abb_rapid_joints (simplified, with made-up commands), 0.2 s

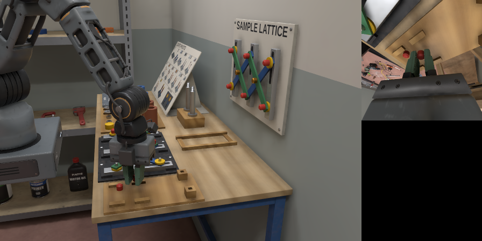R joints 38 29 117 0 33 -100, 377 -247 46, 1 0 -100, 88 -47 1, 15. Torso joints 476. Base. Camera 298 -921 440, 26 90 -34, 96 -28 0
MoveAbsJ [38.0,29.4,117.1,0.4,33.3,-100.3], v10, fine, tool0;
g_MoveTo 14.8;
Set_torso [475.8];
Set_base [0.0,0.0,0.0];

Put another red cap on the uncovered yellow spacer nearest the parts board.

MoveAbsJ [34.8,25.8,116.9,0.3,37.1,-92.5], v200, fine, tool0;
g_MoveTo 0.0;
